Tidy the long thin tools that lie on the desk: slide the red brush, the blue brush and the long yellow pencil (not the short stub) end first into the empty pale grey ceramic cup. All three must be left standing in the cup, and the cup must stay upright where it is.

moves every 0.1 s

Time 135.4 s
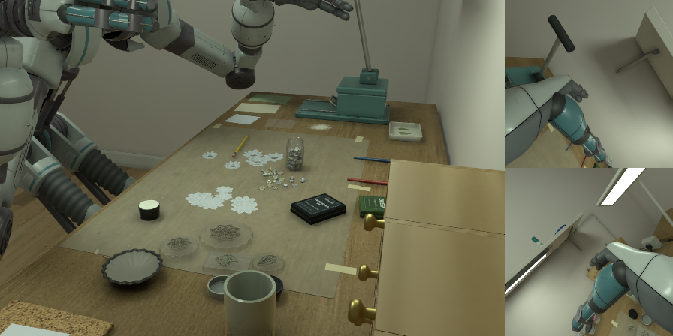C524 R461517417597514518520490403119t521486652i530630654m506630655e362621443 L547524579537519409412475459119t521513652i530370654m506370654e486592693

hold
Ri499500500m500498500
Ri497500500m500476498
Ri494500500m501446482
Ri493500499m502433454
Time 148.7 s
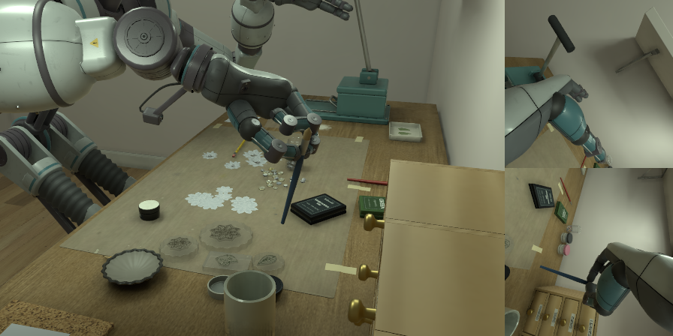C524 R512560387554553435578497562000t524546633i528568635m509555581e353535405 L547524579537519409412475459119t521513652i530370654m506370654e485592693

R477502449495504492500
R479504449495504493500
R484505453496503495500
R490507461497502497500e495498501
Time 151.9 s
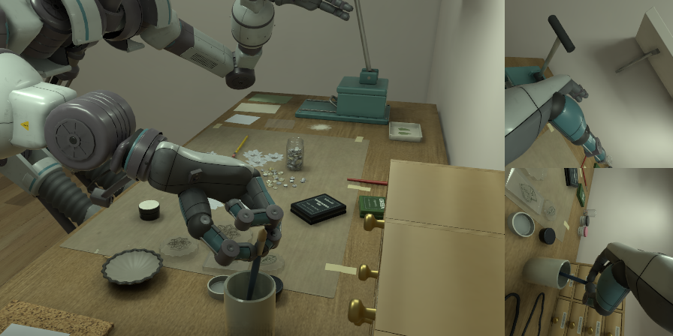C524 R499582363551555434580496559000t524545633i528568635m509555581e344527407 L547524579537519409412475459119t521513652i530370654m506370654e485592693

R496517504
R498511503
R499505502
hold
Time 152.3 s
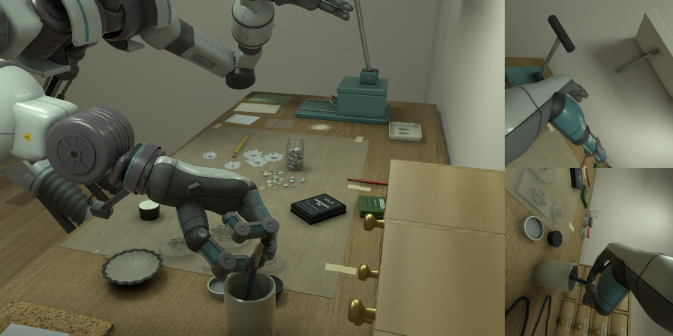C524 R498586364551555434580496559000t524545634i528568635m509555581e344526407 L547524579537519409412475459119t521513652i530370654m506370654e485592693

hold
Rt501503499
Rt500501500i500498499
Rt500499500i500501500
hold
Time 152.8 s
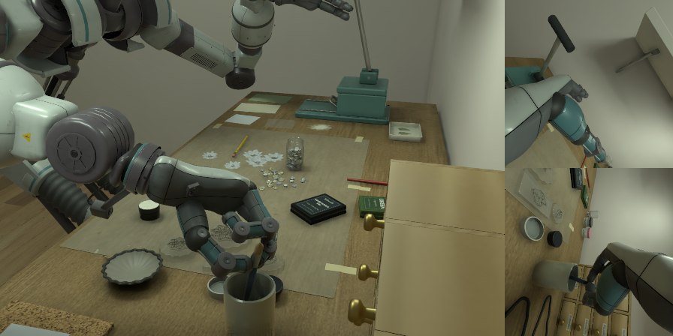C524 R498586364551555434580496559000t524545634i528568635m509555581e344526407 L547524579537519409412475459119t521513652i530370654m506370654e485592693

Rt500499500i500501500
Rt500498500i500502500m500500501
Rt500495500i499506500m500499506
Rt500496500i499506500m500500507
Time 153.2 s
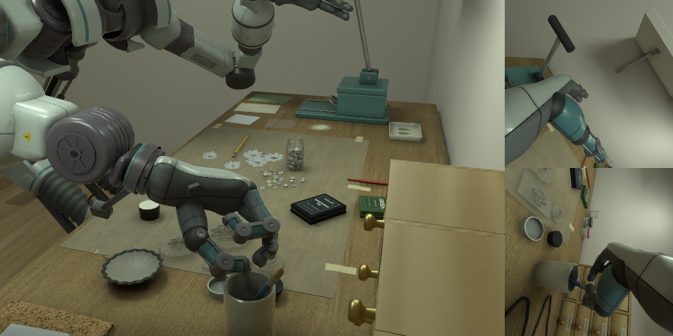C524 R498586364551555434580496559001t524542634i527572635m509554584e344526407 L547524579537519409412475459119t521513652i530370654m506370654e485592693

Rt500498500i499505500m500500508
Rm500500506
hold
Rm500500503
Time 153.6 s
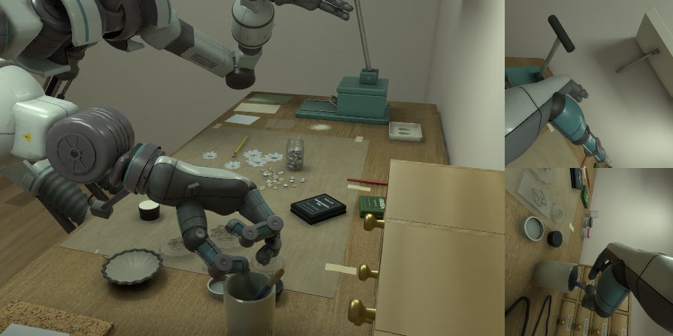C524 R498586364551555434580496559004t524541634i527575635m509554592e344526407 L547524579537519409412475459119t521513652i530370654m506370654e485592693

hold
hold
hold
R498492508502499500500t500499500i499502500
